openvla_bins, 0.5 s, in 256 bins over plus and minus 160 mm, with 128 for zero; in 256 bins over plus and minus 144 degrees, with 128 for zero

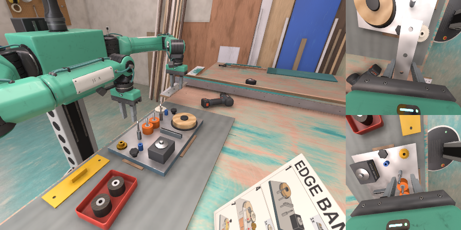R -177 8 686, 1 86 51, -88 -24 42, 40. L 20 -164 958, 0 86 51, -88 -24 41, 43. Base. Camera 1317, -1 -86 -51

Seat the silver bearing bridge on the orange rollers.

104 182 127 128 128 128 93 128 128 128 128 128 128 78 128 128 128
